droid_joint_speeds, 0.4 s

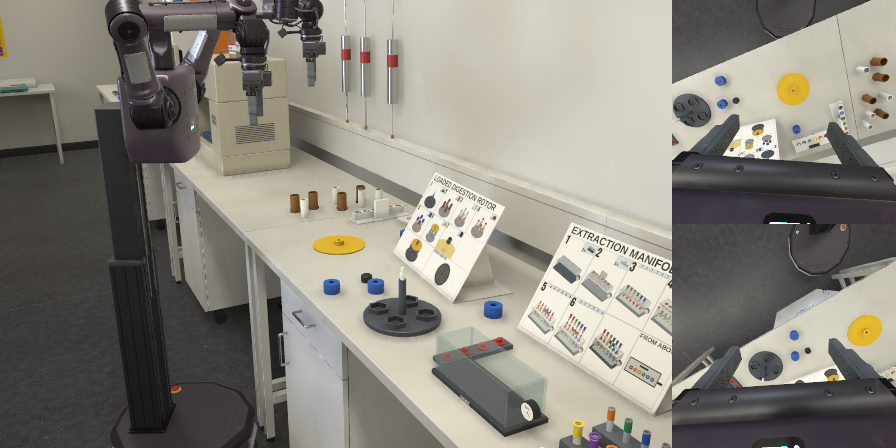R joints 2 145 17 107 -84 58 119, 388 -354 528, -1 1 -100, 0 100 1, 110. L joints 156 -11 -146 67 -61 84 155, 518 14 575, -1 1 -100, 0 100 1, 110. Torso joints 930. Base. Camera 623 -2086 810, -2 95 -32, 100 1 -2

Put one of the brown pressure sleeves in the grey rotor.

[-0.04, 0.00, -0.03, -0.04, 0.02, -0.01, -0.03, 0.00, -0.04, -0.06, -0.05, -0.08, 0.03, 0.04, 0.01, 0.00, 0.000, -0.107, 0.219, -0.137]
